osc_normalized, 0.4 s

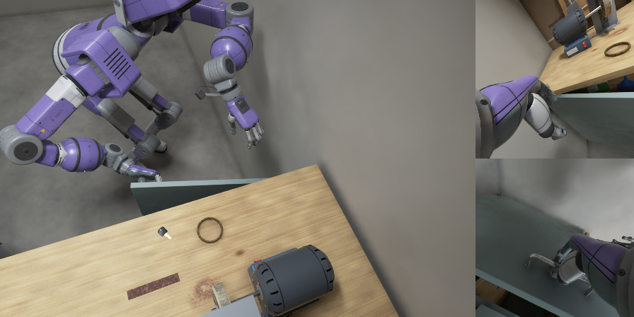R 381 -384 635, 70 -68 -20, 70 72 0, 0, tips 14 45 122, 21 51 124, 5 49 123, -12 48 121. L 592 -168 909, 16 -5 -99, -92 34 -17, 57, tips 14 -11 124, 22 -83 126, 4 -82 125, -13 -82 122. Camera 693 -691 1712, -9 49 -87, 90 41 13

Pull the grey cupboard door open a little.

[-0.147, 0.407, 0.002, 0.000, 0.004, 0.011, 1.00, 0.000, 0.000, 0.000, 0.000, 0.000, 0.000, 0.000, 0.000, 0.000, 0.000, 0.000, 0.000, 0.000, 0.000, 0.000, 0.000, 0.000, 0.000, -0.15, 0.000, 0.000, 0.000, -0.007, 0.001, 0.000, 0.000, 0.000, 0.000, 0.000, 0.000, 0.000]
